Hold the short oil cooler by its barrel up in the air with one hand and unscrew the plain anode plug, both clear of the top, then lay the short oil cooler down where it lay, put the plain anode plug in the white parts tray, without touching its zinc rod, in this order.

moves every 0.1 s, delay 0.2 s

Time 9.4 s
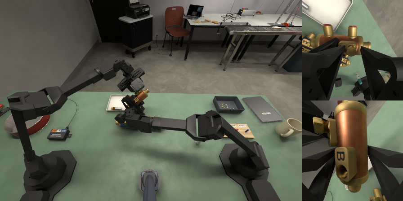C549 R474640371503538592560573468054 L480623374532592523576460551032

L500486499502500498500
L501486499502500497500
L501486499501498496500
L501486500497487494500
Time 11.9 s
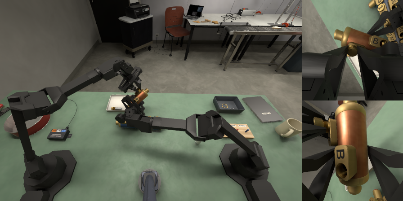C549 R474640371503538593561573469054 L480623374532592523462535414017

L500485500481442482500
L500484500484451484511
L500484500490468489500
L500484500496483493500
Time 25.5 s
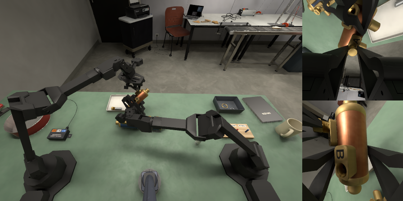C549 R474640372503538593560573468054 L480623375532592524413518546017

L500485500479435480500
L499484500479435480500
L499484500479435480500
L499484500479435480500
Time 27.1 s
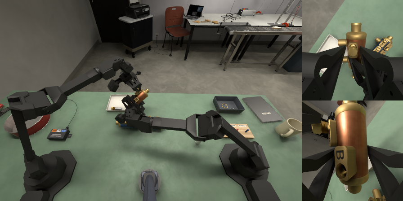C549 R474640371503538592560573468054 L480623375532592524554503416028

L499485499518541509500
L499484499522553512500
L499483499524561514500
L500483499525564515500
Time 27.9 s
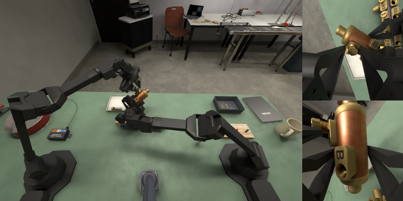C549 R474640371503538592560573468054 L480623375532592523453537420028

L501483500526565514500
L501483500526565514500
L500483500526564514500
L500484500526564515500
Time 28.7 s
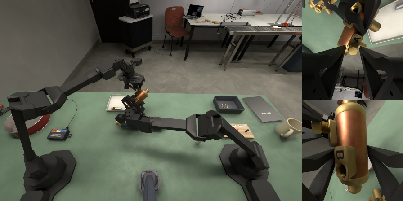C549 R474640371503538592560573468054 L480623375532592523425509566028

L501484500526565514500
L501484500526564514500
L501484501526565514500
L501484501526565515500
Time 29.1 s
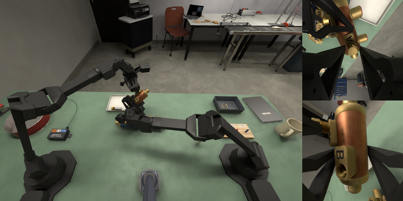C549 R474640371503538592560573468054 L480623374532592523482482597028

L501484500526565515500
L501484500526564515500
L501485500526564515500
L502485500526563514500
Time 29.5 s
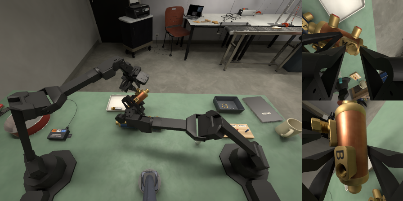C549 R474640371503538592560573468054 L480622375532592523562461568028

L502485500523557512500
L501485500519547510500
L501485500513530505500
hold
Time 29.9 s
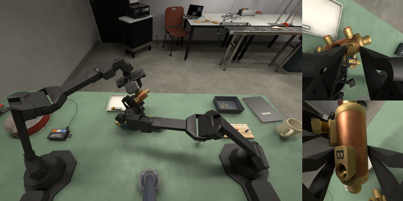C549 R474640371503538592560573468054 L480622375532592523594466505028

L501485500505506499500
hold
hold
L501485500503500497472
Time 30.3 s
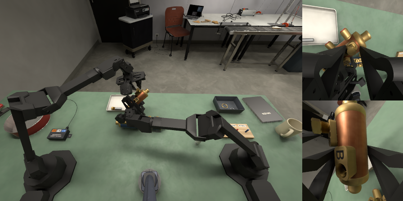C549 R474640371503538592560573468054 L480622375532592524595469491028

hold
hold
hold
L501485498501498497500
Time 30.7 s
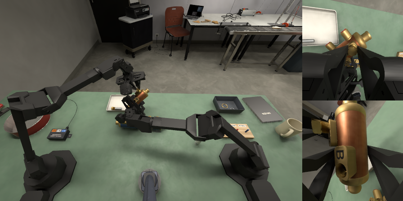C549 R474640371503538593560573468054 L480622375532592524595469491017

L501485498497488494500
L501485498492475490500
L501485499487459486500
L501484499482447483500
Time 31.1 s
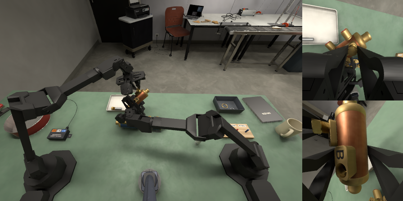C549 R474640371503538593560573468054 L480622375532592524595468498017

L501485499480439481500
L502485499479437480500
L502485499479436479500
L502485499479436479500
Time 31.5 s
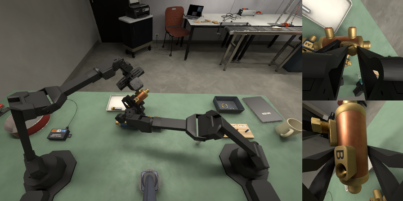C549 R474640371503538593560573468054 L479622375532592524572460557017

L502485499479435479500
L502485499478436479500
L502485499479436479500
L502485499479436480500
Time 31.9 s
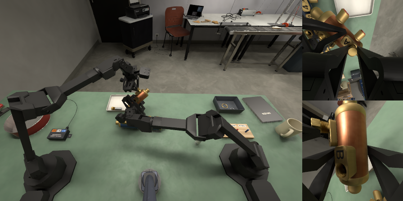C549 R475640372503538593560573468054 L479622375532592524496476597017

L501485499479436480500
L501485499479435480500
L501485499479435480500
L501485499479435480500
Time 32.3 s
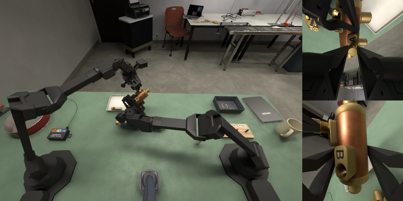C549 R475640372503538593560573468054 L479622375532592524429507570017

L500485499479436480500
L500485499479436480500
L500485499479436480500
L500485499479435480500
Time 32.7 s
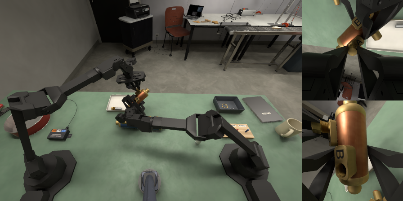C549 R474640372503538593560573468054 L480622375532592524406533499017

L500485499478435480500
L500484499479435480500
L500485499479436480500
L500485500479436480500
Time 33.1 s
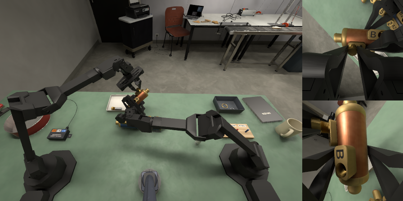C549 R474640371503538593561573468054 L480622375532592524434540436017

L500485500479436480500
L500485500479437480500
L500485499481443482500
L500485499485453484511
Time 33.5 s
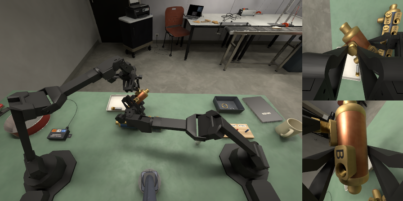C549 R474640371503538592561573468054 L480622375532592524503524403017

L500485499491470489500
hold
L499485499500494496500
L499485499502500497500
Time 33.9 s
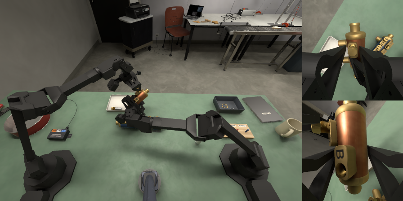C549 R474640371503538592561573468054 L480622375533592524552503415028

L499485498506511500500
L499485498512525504500
L499484499518541509500
L499483499522553512500
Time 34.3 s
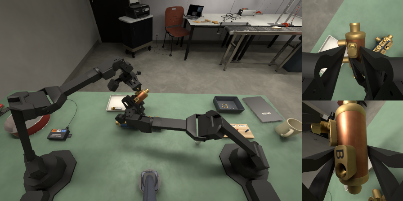C549 R474640371503538592561573468054 L480623375532592523544507411028

L499482499525561514500
L500482499526564514500
L500482499526565514500
L500482498526564514500
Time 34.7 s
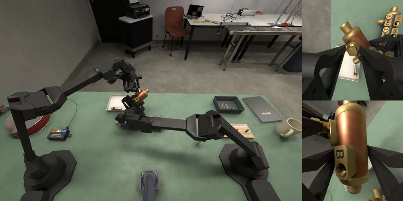C549 R474640371503538592561573468054 L480623375532592523489528405028

L500482499526564514500
L500482499526564515500
L500482499526565515500
L500482499526565515500
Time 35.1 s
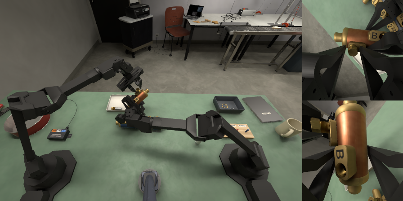C549 R474640371503538592561573468054 L480623374532592523419540456028

L501482500526565514500
L501482500527565514500
L501483500527565514500
L501483500526564514500
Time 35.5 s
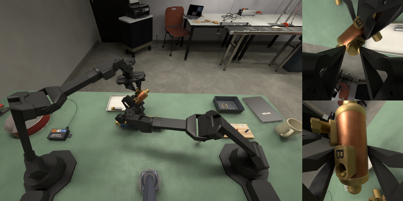C549 R474640371503538592561573468054 L479623374532592523407527523028

L500483499526564515500
L500483499526564515500
L500483499526565515500
L500484499526565515500
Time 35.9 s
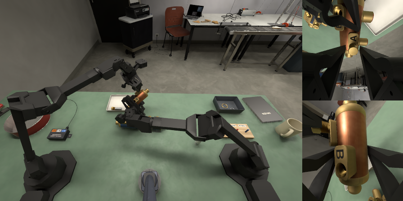C549 R474640371503538592561573468054 L480623374532592523454493589028

L500483499526565514500
L500483499526565514500
L500483499526565514500
L500483499526564514500
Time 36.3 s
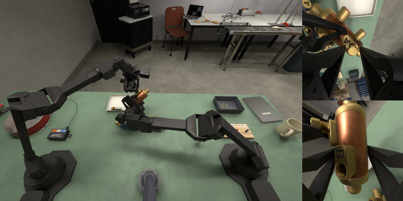C549 R474640371503538592561573468054 L480623374532592523520469593028

L499483499526564514500
L499483499526563514500
L499482499523556512500
L499482499520546510500
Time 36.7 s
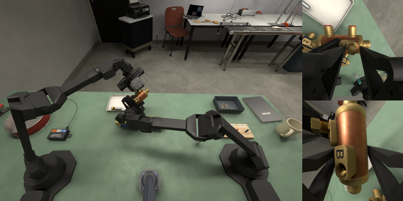C549 R474640371503538593561573468054 L480623374532592523580460544028

L499482500514530505500
hold
L499482499505506499500
hold
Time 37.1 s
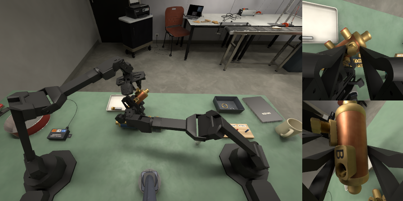C549 R474640371503538593561573468054 L480623374532592523595468493028

hold
L499482499503501497472
hold
hold
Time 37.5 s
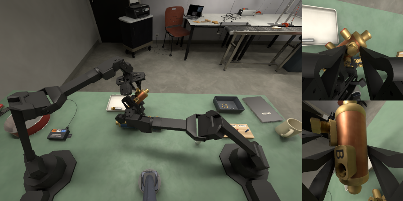C549 R474640371503538593561573468054 L480623375532592523595469491023

hold
L500482499502498496500
L500482499498488494500
L500482499493474490500
L500482499487458486500
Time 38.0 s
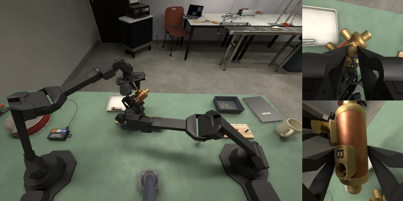C549 R474640371503538593560573468054 L479623375532592524595469491017

L500482499483446482500
L501482499480439481500
L501482499479437480500
L501482499479436480500
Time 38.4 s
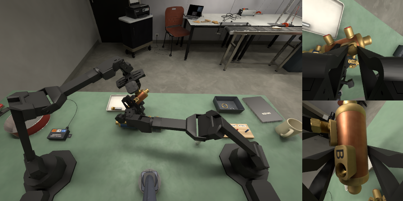C549 R474640371503538593561573468054 L479623375532592523583461540017

L501482499479435479500
L501482499479435479500
L501482499479435479500
L501482499479435479500
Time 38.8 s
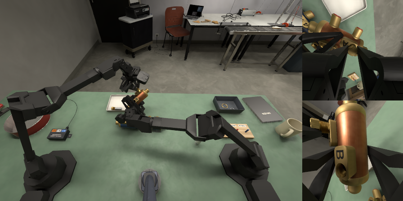C549 R474640371503538593561573468054 L479623374532592523524468592017

L501483499479435479500
L501482499479436480500
L501482499479436480500
L501482499479436480500
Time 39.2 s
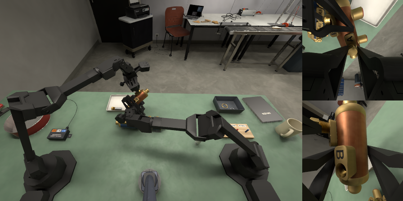C549 R474640371503538593560573468054 L479623374532592523450495587017

L501482499479435480500
L501482500479435479500
L501482500479435479500
L501482500479436480500
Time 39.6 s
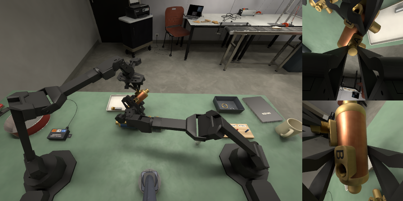C549 R474640371503538593560573468054 L479623374532592523410522538017

L501482500479436480500
L501482500479435480500
L501482500479435479500
L501483500479435479500
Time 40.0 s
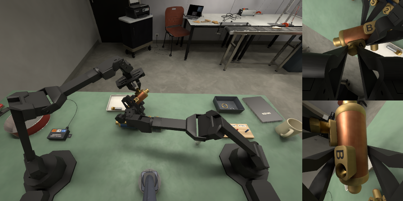C549 R474640371503538593561573468054 L479622374532592523416539461017

L501483500480436479500
L502483500479436479500
L501483500480437480500
L501484499482444482500
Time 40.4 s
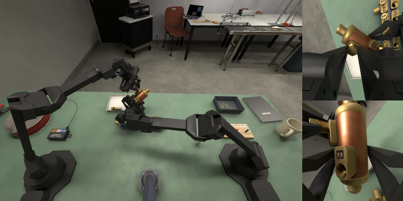C549 R474640371503538593561573468054 L479622375532592523475532409017

L501484499486454485511
L501484499492470489500
L501484499497484493500
hold
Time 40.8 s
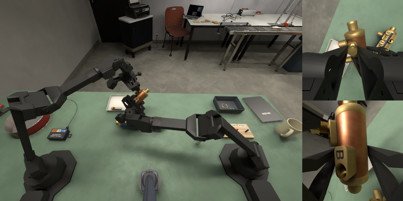C549 R474640371503538593561573468054 L479622375532592523541508409019

L501484499502500497500
L501484499507512500500
L500483499511525504500
L500484499517541508500
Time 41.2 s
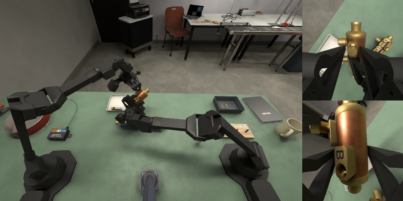C549 R474640371503538593561573468054 L480622375532592524554503416028

L500484499521552511500
L500484499524559513500
L500483499525562514500
L499483499526563514500
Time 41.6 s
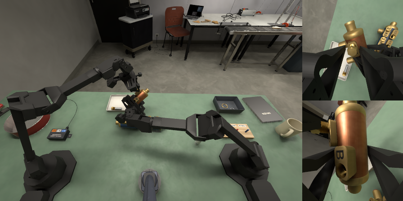C549 R474640371503538593561573468054 L480622374532592523509522403028

L499483499526563514500
L499483499526563514500
L499483499526563514500
L499483499526563514500
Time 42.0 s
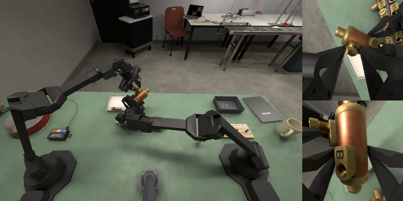C549 R474640371503538593561573468054 L480622374532592523440539430028

L500482499526563514500
L500482499525563514500
L500482499526563515500
L500482499526563514500
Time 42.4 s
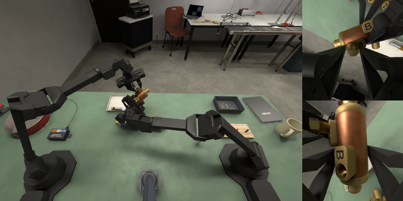C549 R474640371503538593561573468054 L480622375533592523407536490028

L500482499525562514500
L499482499523555512500
L499482499519545509500
L499482499514530505500
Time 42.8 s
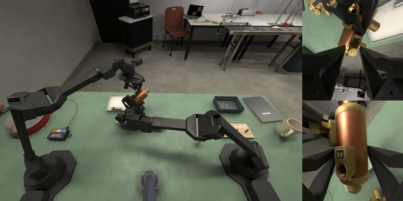C549 R474640371503538593561573468054 L479622374532592523427508568028

hold
hold
hold
L499482498503501497472
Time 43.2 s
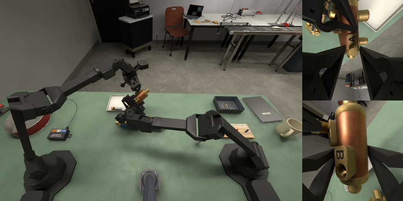C549 R474640371503538593561573468054 L480622374532592523453494588028

hold
hold
L500481498
L499481498499491495500
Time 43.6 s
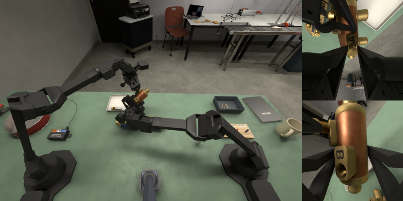C549 R474640371503538593561573468054 L479623375532592523454494589017

L499481498493474490500
L499481498486456485500
L500481498482443482500
L500480498480437480500
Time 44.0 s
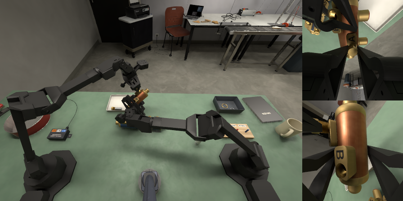C549 R474640371503538593561573468054 L479623374532592523441500581017

L500480498479435480500
L500480498479434479500
L500480499479434479500
L500480499479434479500
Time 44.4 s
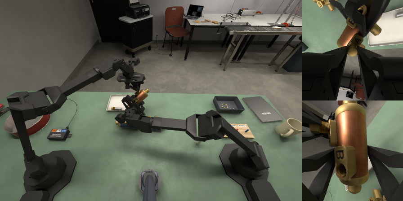C549 R474640371503538593561573468054 L479623374532592523406528519017

L500479499479434479500
L500479499479434479500
L500479498479434479500
L500479498479436480500
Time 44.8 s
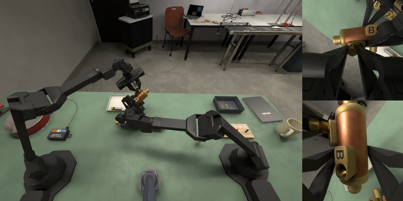C549 R474640371503538593561573468054 L479623374532592523428539442017

L500479498481439480500
L500479499485452484500
L500479499492470488500
hold
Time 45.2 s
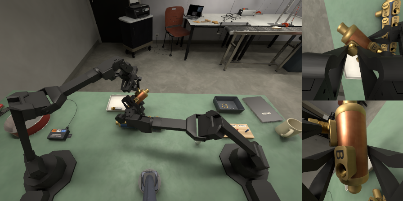C549 R474640371503538593561573468054 L479623374532592523494526404017

hold
L499476499503499496500
L498472499
L496467499504500496500
